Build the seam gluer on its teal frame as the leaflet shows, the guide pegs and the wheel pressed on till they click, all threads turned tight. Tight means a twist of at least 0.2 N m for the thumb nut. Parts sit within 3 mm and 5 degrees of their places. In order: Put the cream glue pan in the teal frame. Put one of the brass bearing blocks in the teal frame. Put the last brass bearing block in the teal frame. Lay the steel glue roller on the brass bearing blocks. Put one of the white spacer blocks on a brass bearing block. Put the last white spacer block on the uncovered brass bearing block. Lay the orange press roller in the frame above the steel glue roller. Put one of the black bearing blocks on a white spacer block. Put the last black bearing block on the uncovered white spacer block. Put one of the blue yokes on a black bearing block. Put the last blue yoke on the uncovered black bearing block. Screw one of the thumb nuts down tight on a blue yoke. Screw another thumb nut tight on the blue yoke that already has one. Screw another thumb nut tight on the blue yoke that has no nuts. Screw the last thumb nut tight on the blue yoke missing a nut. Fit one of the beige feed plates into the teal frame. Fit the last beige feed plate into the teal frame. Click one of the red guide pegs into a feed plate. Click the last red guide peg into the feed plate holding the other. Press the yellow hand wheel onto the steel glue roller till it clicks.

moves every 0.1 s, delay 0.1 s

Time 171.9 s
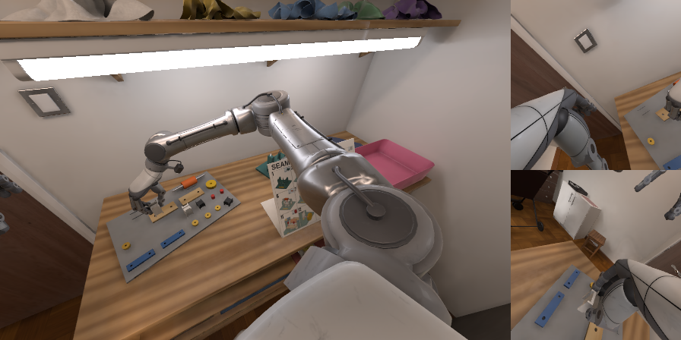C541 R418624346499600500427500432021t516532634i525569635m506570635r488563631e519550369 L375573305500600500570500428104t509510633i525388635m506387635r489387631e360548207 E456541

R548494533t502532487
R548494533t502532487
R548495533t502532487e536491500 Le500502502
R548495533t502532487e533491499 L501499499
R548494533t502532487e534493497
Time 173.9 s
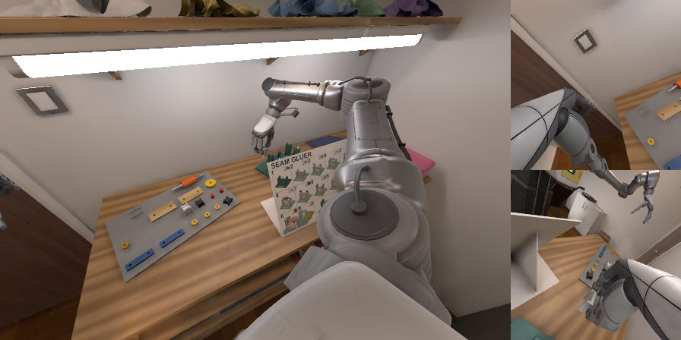C541 R517611417499600500428499430021t516532634i525569635m506570635r488563631e573541364 L375571305500600500570500428104t509510633i525388635m506387635r489387631e360547207 E456541

R531521521t501532487
R517526511t501532487
R506522503t501532487
R500512499t501532487
Rt501531488
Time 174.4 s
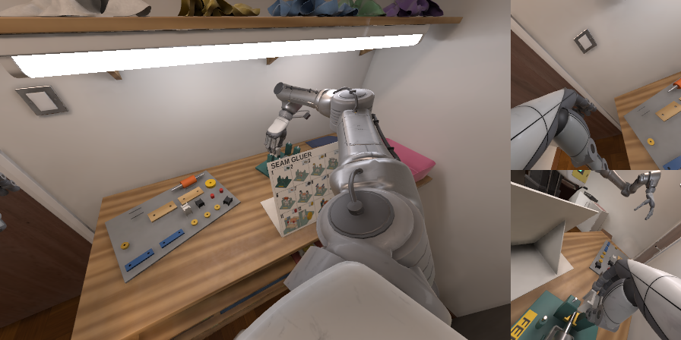C541 R528621425499600500428499430021t516532634i525569635m506570635r488563631e569549366 L375571305500600500570500428104t509510633i525388635m506387635r489387631e360547206 E456541

Rt501531488
Rt501532488
Rt501532487
Rt501532487
R499498497t501532488
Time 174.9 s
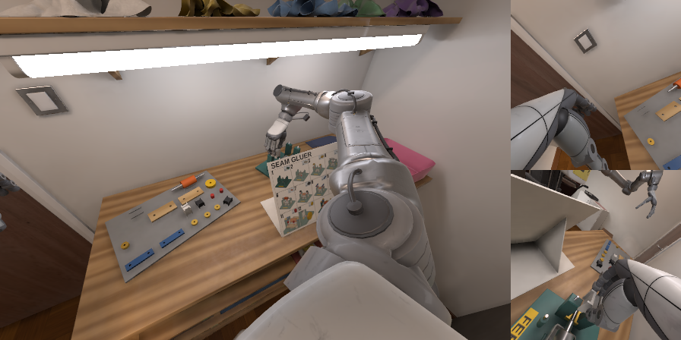C541 R528622425500600500428500430021t516532634i525569635m506570635r488563631e569549366 L375571305500600500570500428104t509510633i525388635m506387635r489387631e360547207 E456541

R498498496t501532488
Rt501532488
Rt500532487
Rt500532487
Rt500532487
Rr500508500
hold
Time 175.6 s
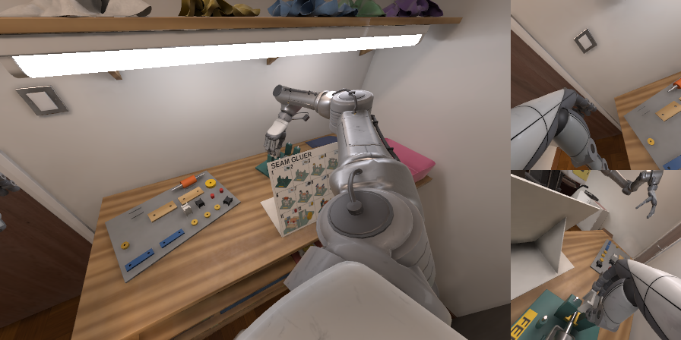C541 R527622425500600500428500430021t516532634i525569635m506570635r488565631e569549366 L375571305500600500570500428104t509510633i525388635m506387635r489387631e360547207 E456541

Rr500509500
hold
hold
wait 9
R501500498
R501502498499500501500
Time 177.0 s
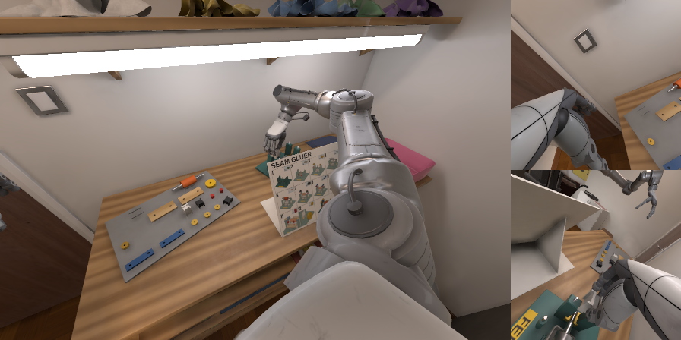C541 R527622425500600500428500430021t516532634i525569635m506570635r488574631e569549366 L375571305500600500570500428104t509510633i525388635m506387635r489387631e360547207 E456541

R500502498
R499503498
R500504498
R500504498
hold
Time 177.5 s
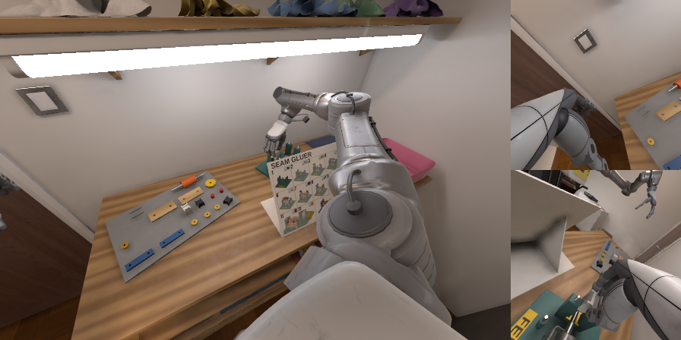C541 R528624425499600499428498430021t516532634i525569635m506570635r488574631e568551366 L375571305500600500570500428104t509510633i525388635m506387635r489387631e360547207 E456541

R500500498
Re492500502
hold
hold
R500504498
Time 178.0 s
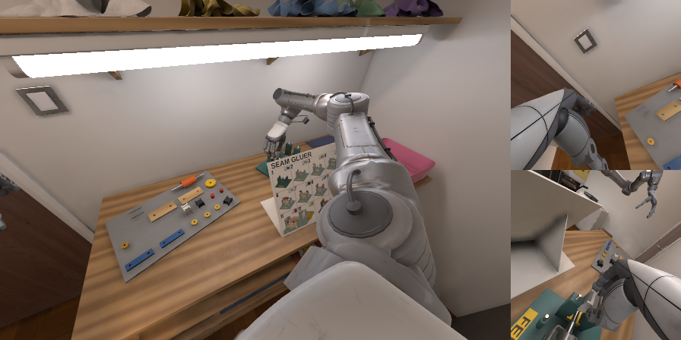C541 R528625425499600499428498430021t516532634i525569635m506570635r488574631e568550366 L375571305500600500570500428104t509510633i525388635m506387635r489387631e360547207 E456541

R500511498
R500517498
R500520498
R500521498
R500520498e485513504
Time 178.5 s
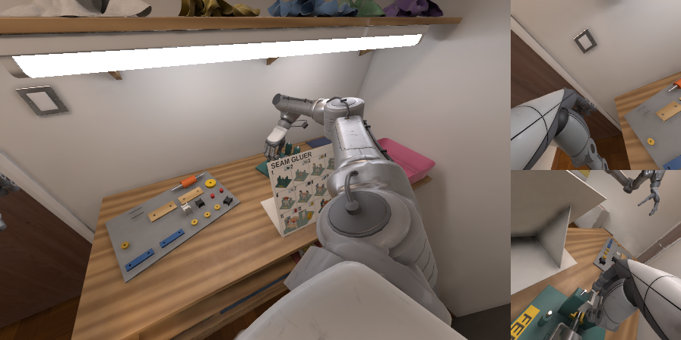C541 R528633425499600499428498430021t516532634i525569635m506570635r488574631e565556367 L375571305500600500570500428104t509510633i525388635m506387635r489387631e360547207 E456541

R500515498
R500509498
R500504498
hold
R500499498
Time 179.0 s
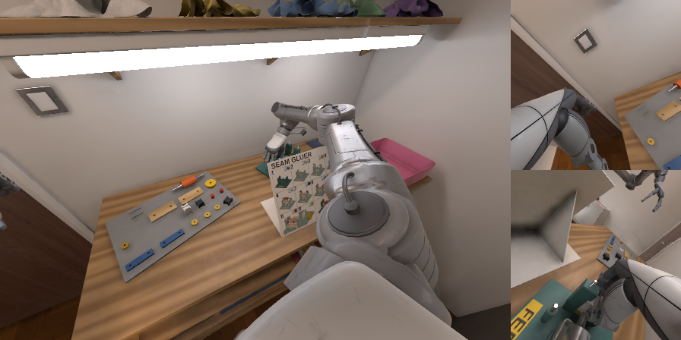C541 R528639425499600499428498430021t516532634i525569635m506570635r488574631e563559367 L375571305500600500570500428104t509510633i525388635m506387635r489387631e360547207 E456541

hold
Rt505524492i498484495m500490497
Rt502508498i499495499m500497499
Rt500499500i500501500m500501500
Rr500501500
Ri500501500m500501500r500502500
Rt500500499m500501500r500502500
Rt500498500i500503500m500503500r500504500
Rt499495500i500505500m500505500r500504500
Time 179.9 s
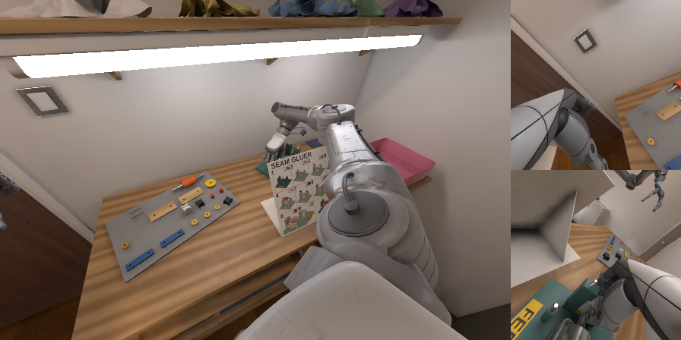C541 R528640425499600499428499430026t515530634i525571636m506572636r488576631e563559367 L375571305500600500570500428104t509510633i525388635m506387635r489387631e360547207 E456541

Rm500503500
Rt500498500i500501500r501500500
Rr500498500
Rr500497500
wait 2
R500490498t500498501i500502500m500502500r500501500
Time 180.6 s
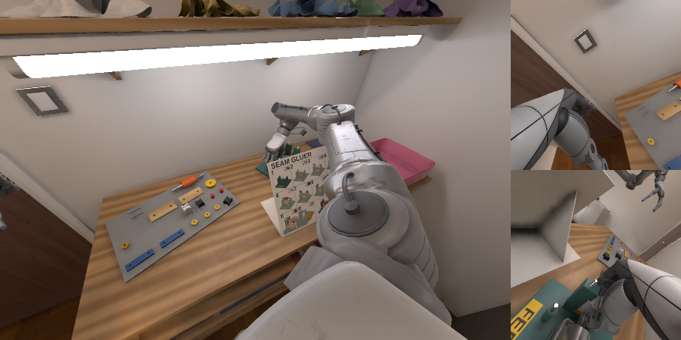C541 R528640425499600499428499430033t515526634i525575636m506576636r489576631e563559367 L375571305500600500570500428104t509510633i525388635m506387635r489387631e360547207 E456541

R499479498
R496465495t500499500m500501500
R491456492
R479455485
R467463479e507478497
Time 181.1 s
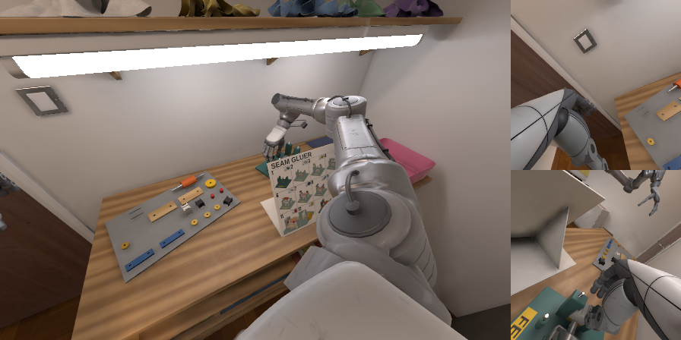C541 R526627424499600499428499430036t514525634i525577636m506577636r489577631e568551366 L375571305500600500570500428104t509510633i525388635m506387635r489387631e360547207 E456541

R456478474e500484499
R451492471e495493501
R450502470e490500504
R451506470
R451508469
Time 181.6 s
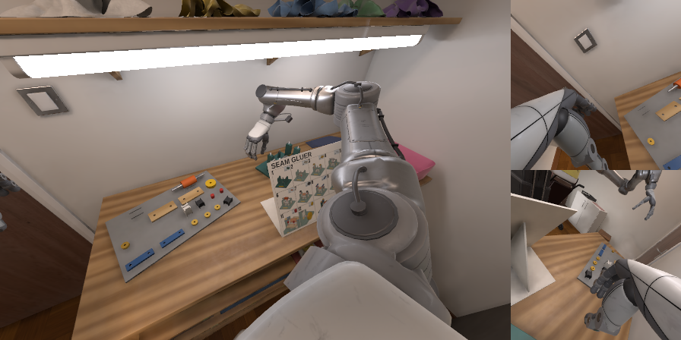C541 R502619410500600499428499430036t514525634i525577636m506577636r489577631e569544366 L375571305500600500570500428104t509510633i525388635m506387635r489387631e360547207 E456541

R450508469
R449508469e478507506
R450508470500501500500e474506507
R451508470e471505507
R451507470
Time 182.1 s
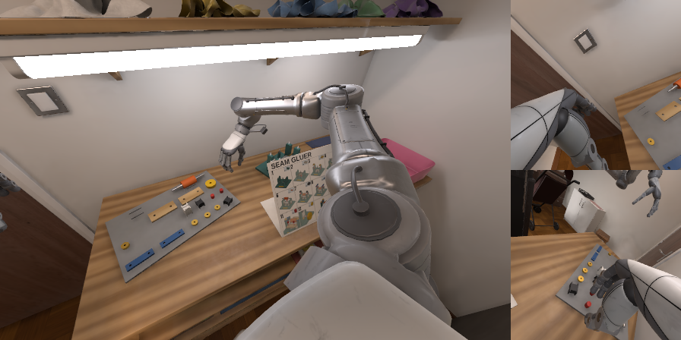C541 R476623395500600499428500431036t514525634i525577636m506577636r489577631e558546369 L375572305500600500570500428104t509510633i525388635m506387635r489387631e360548207 E456541

R451507470501500501500
R450507470
R450508470
R450508470e460507503
R451508470
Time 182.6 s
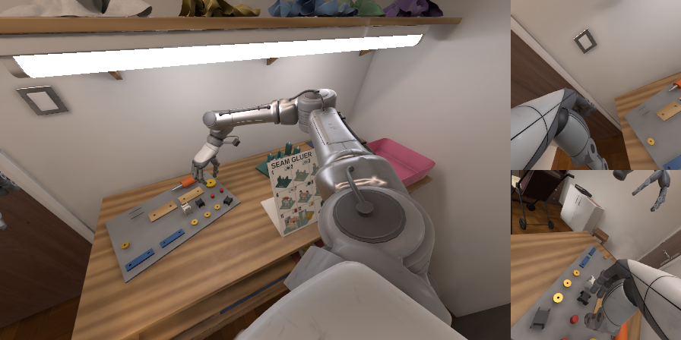C541 R450628380500600499428500431036t514525634i525577636m506577636r489577631e541550371 L375571305500600500570500428104t509510633i525388635m506387635r489387631e360547207 E456541

R452509471501500500500
R458516474
R466523479
R481526487e477517495
R493522494
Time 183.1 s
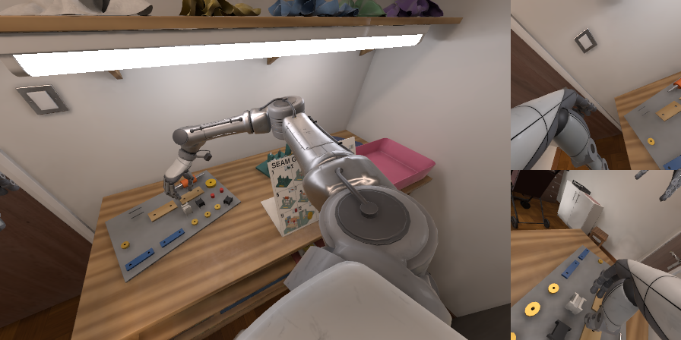C541 R428636367501600500428500431036t514525634i525577636m506577636r489577631e524556369 L376571305500600500570500428104t509510633i525388635m506387635r489387631e361547207 E456541

R500512499
hold
R501499499
hold
hold
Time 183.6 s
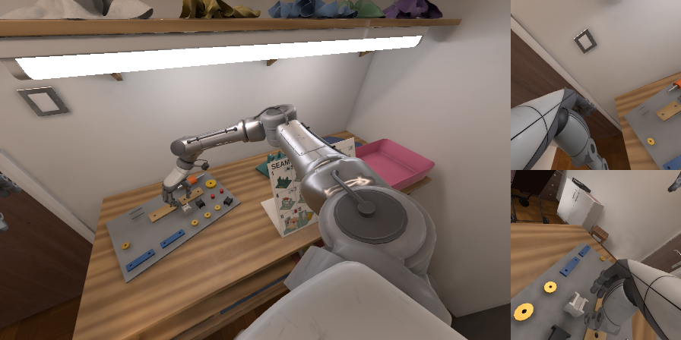C541 R427642366500600500428500431036t514525634i525577636m506577636r489577631e523559369 L376572305500600500570500428104t509510633i525388635m506387635r489387631e360548207 E456541

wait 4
R501499500
hold
hold
hold
R505504495500501500500
R509509490
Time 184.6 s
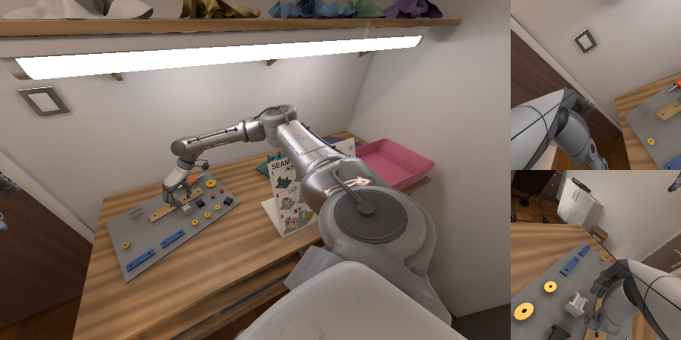C541 R427642367500600500428500431036t514525634i525577636m506577636r489577631e523560369 L376572305500600500570500428104t509510633i525388635m506387635r489387631e360548207 E456541

R510515489
R508519492
R504519495
R502514498
R501507499e495505499
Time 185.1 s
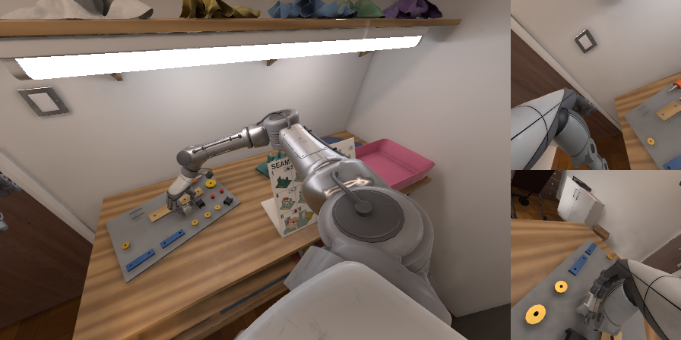C541 R431651363500600500427500431036t514525634i525577636m506577636r489577631e525564369 L375572305500600500570500428104t509510633i525388635m506387635r489387631e360548207 E456541

R500502499500500501500e497501499
hold
R501498499
Rt500502500i500498500m500498500r500499500
Rt501505500i500494500m500494500r500495500
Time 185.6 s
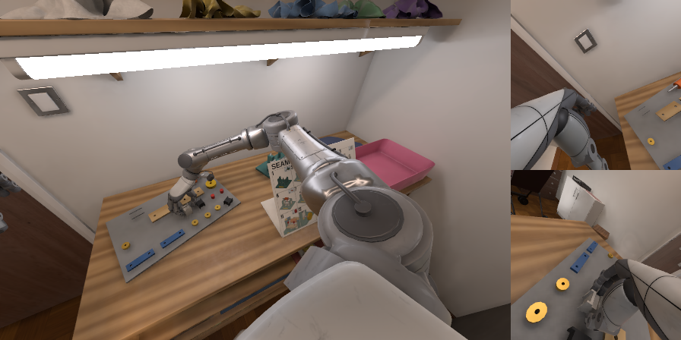C541 R431652363499600500427499432036t514525634i525577636m506577636r489577631e525564369 L375572305500600500570500428104t509510633i525388635m506387635r489387631e360548207 E456541

Rt501508500i500491500m500491500r500492500
Rt502510501i500489500m500489500r500490500
Rt501508501i500494500m500494500r500495500
Rt500507498i499496499m500498499r500495500
Rt502521492i498490495m500495496
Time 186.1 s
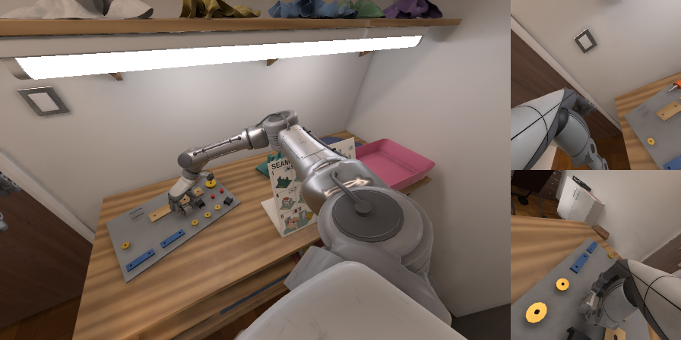C541 R431652363499600500427499432023t515529636i525569637m507569637r489567631e525564369 L375572305500600500570500428104t509510633i525388635m506387635r489387631e360548207 E456541

Rt504532486i498483493m499491495
Rt504533486i498481493m499490495
Rt504533486i497478492m499487495r500498500
Rt503532487
Rt503532487r500498500
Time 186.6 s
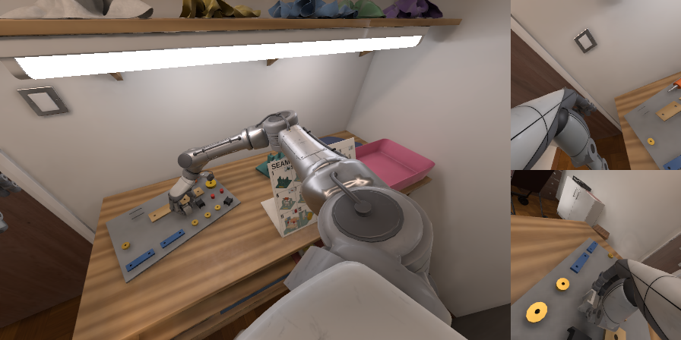C541 R431652363500600500427499432021t516533634i525570636m506570636r489564631e525564369 L376572305500600500570500428104t509510633i525388635m506387635r489387631e360548207 E456541

Rt503532487
Rt503532486
Rt503532486m500487495
R501498499t503532487
R501491499t503532487
R501480500t503532487
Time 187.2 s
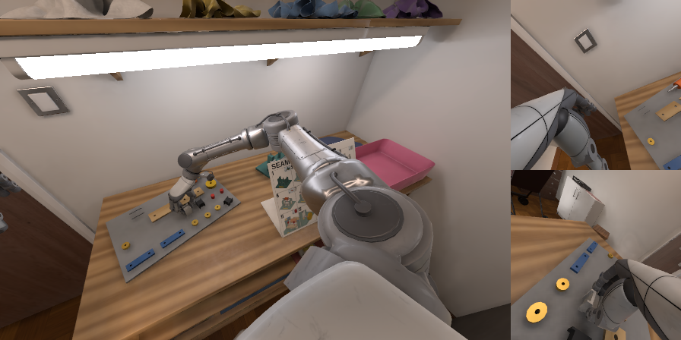C541 R431652363500600500427500432021t516533634i525569636m506570636r489562631e526563369 L376572305500600500570500428104t509510633i525388635m506387635r489387631e360548207 E456541

R502465502500502500500t503532487
R504455505500504500500t503532487e509473504
R508450513500508500500t503532487
R514454521500512500500t503532487
R518465528500517500500t502532487
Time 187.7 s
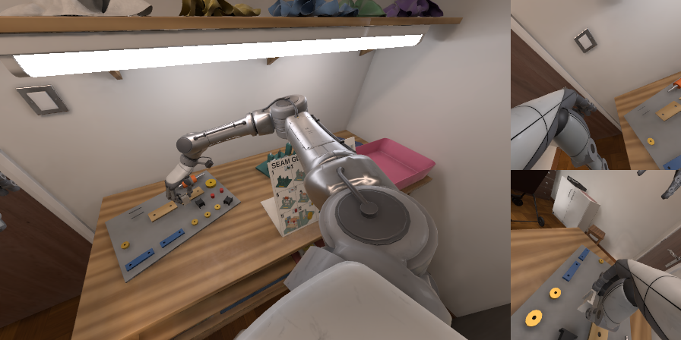C541 R433633366499600500423500436021t516533634i525569636m506570636r489562631e531552371 L376571305500600500570500429104t509510633i525388635m506387635r489387631e360547207 E456541

R520479531500519500500t502532487
R521490533499520500500t502532487e519488500
R521495533499520500500t502532487
R521496533500520500500t502532487
R522496532501519499500t502532487
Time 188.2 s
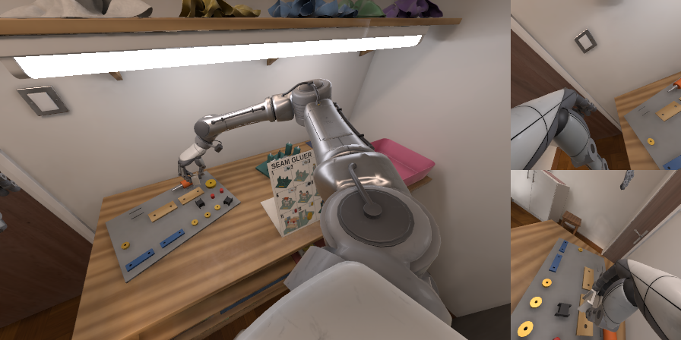C541 R443624384499600499405499468021t516533634i525569636m506570636r489562631e547542370 L375572305500600500570500428104t509510633i525388635m506387635r489387631e360548207 E456541

R521495532501519500500t502532487
R521495532501520500500t502532487e514491497
R522496531501520500500t502532487e512490497
R522495529501520500500t502532487e511490497
R523496527500520500500t502532487
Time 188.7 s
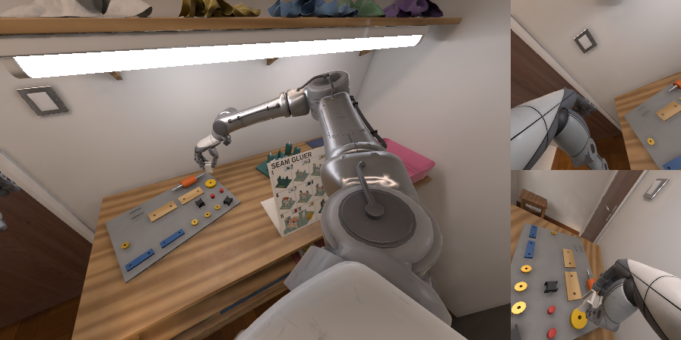C541 R454622401500600500400500504021t516533634i525569636m506570636r489562631e555537369 L375571305500600500570500428104t509510633i525388635m506387635r489387631e360547207 E456541

R523495527500520500500t502532487
R524496526501519500500t502532487
R525495525501519500500t501532487
R525495524501520500500t501532487
R525496522500520500500t501532487
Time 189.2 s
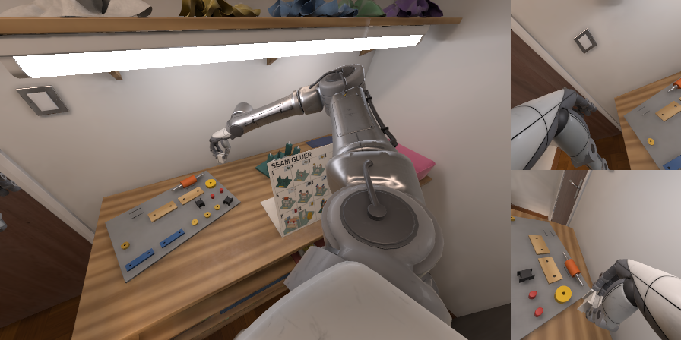C541 R465620414499600500406499535021t516533634i525569636m506570636r489562631e561535367 L375571305500600500570500428104t509510633i525388635m506387635r489387631e360547207 E456541

R526496521500520500500t501532487
R526495520501520500500t501532487
R527495519501520500500t501532487e509499497
R527496518500520499500t501532487
R527495517500520500500t501532487
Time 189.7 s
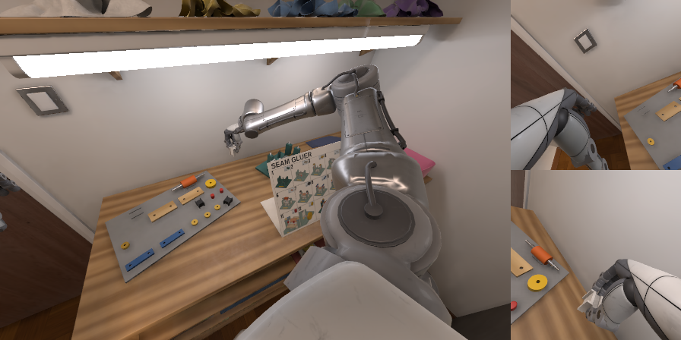C541 R480618427499600500427499569021t516533634i525569636m506570636r489562631e569534365 L375571305500600500570500428104t509510633i525388635m506387635r489387631e360547207 E456541

R528495515500520500500t501532487
R529495514501520500500t501532487
R530495514501520499500t501532487
R530496512500519499500t501532487
R530495511500519500500t501532487
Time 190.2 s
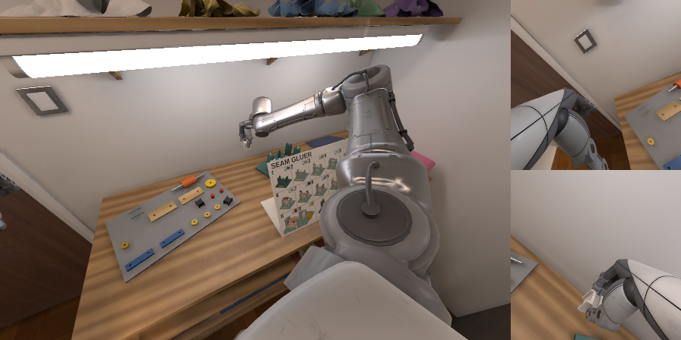C541 R495616436500600500456500590021t516533634i525569636m506570636r489562631e575534362 L375571305500600500570500428104t509510633i525388635m506387635r489387631e360547207 E456541

R530495510500520500500t501532487
R531495509500520500500t500532487
R532495508501520499500t500532487
R532495507501520499500t500532487
R532496506500520499500t500532487e501497499
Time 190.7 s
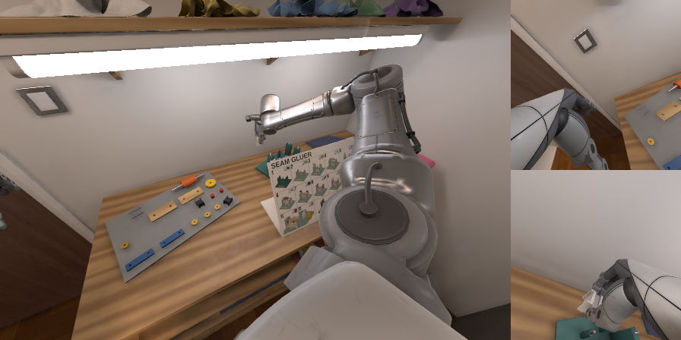C541 R510614441499600500487500599021t516533634i525569636m506570636r489562631e579534361 L375571305500600500570500428104t509510633i525388635m506387635r489387631e360547207 E456541

R533495506500519500500t500532487e501496499
R533495506500519500500t500532487
R533495506500520499500t500532487
R533495506500520499500t500532487
R532495506500520500500t500532487
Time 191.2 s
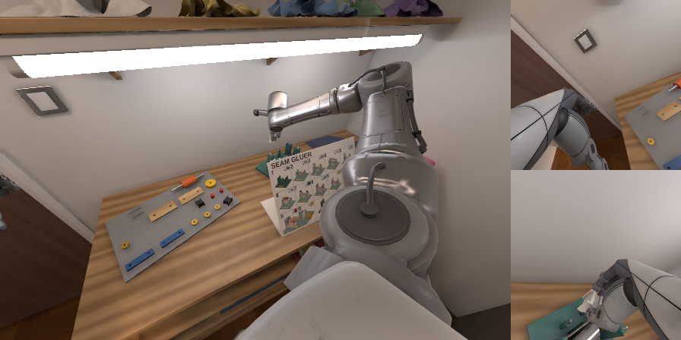C541 R527613445500600500523500597021t516533634i525569636m506570636r489562631e582532359 L375571305500600500570500428104t509510633i525388635m506387635r489387631e360547207 E456541

R533495507500520500500t500532487
R532495506500519499500t500532487
R533495506500519499500t500532487
R532497506500519499500t500532487
R528509505500518500500t500532487
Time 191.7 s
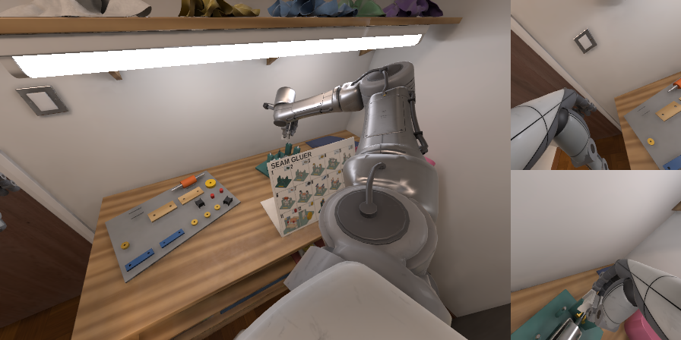C541 R546611450500600500558500581021t516533634i525569636m506570636r489562631e582533359 L375571305500600500570500428104t509510633i525388635m506387635r489387631e360547207 E456541

R523522504500514500500t499532487
R514526502500508499500t499532487
R505521500t499532487e490509506
R500510498t499532487e493504504
R499502498501500500500t499532487e495502503
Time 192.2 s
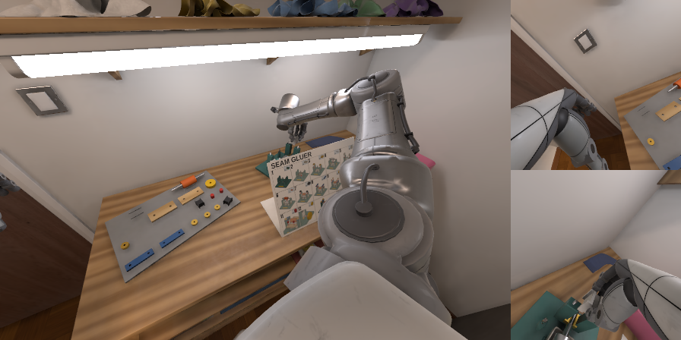C541 R554622452500600499571501570021t516533634i525569636m506570636r489562631e579537361 L375571305500600500570500428104t509510633i525388635m506387635r489387631e360547206 E456541

R500498498t499532487
Rt499532487
Rt499532487
Rt499532487
Rt499532487
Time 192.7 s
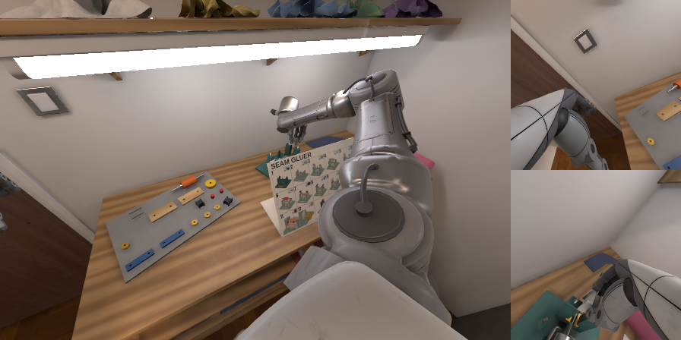C541 R554622452500600500571500570021t516533634i525569636m506570636r489562631e579537361 L375572305500600500570500428104t509510633i525388635m506387635r489387631e360548207 E456541

R499498498t499532487
Rt499532487i498479492
Rt499532487
Rt499532487
Rt498532487
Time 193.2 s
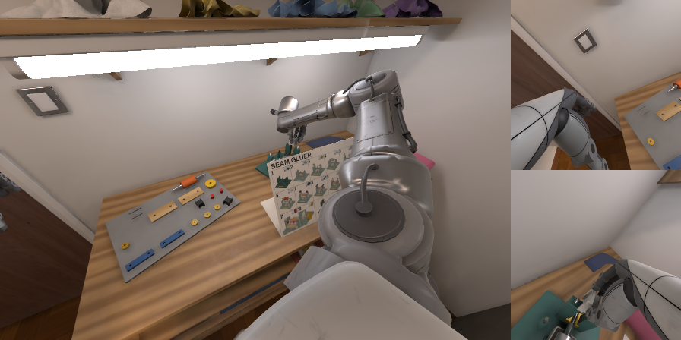C541 R554622452500600500571500570021t516533634i526569636m507570636r489562631e579537361 L375572305500600500570500428104t509510633i525388635m506387635r489387631e360548207 E456541

Rt506530488r500507500
hold
Rr500508500
Rr500507500
hold
hold
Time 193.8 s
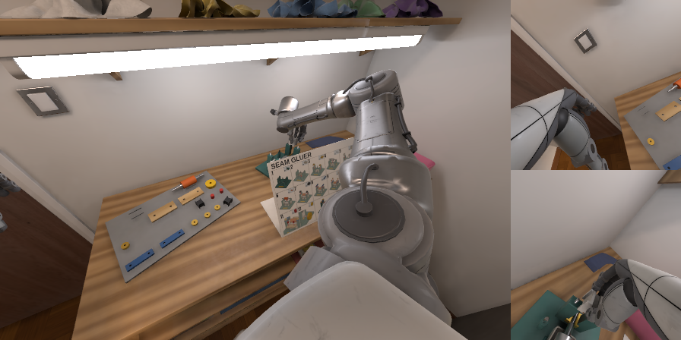C541 R554622452500600500571500570021t516533634i526569636m507570636r489573631e579537361 L375572305500600500570500428104t509510633i525388635m506387635r489387631e360548207 E456541

hold
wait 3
R501499496501501499500
R501501494503502498500
R501502495
R501503497
